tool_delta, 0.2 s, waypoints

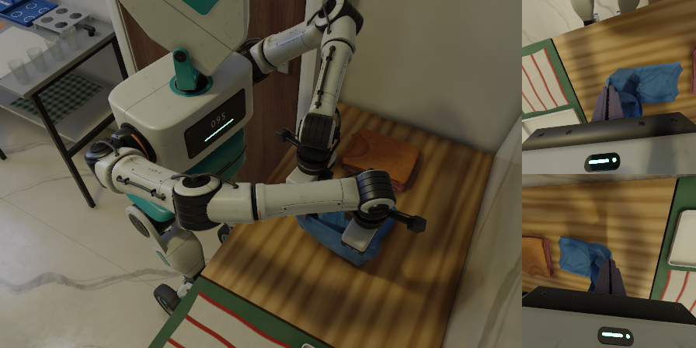R 222 815 479, 13 98 18, -57 22 -80, 2. L 99 816 569, -2 100 -2, 59 2 81, 4. Base. Camera 1013, 0 77 64, 100 1 0

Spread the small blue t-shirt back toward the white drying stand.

R500522510496500500499 L500479515499499500501 B500500500
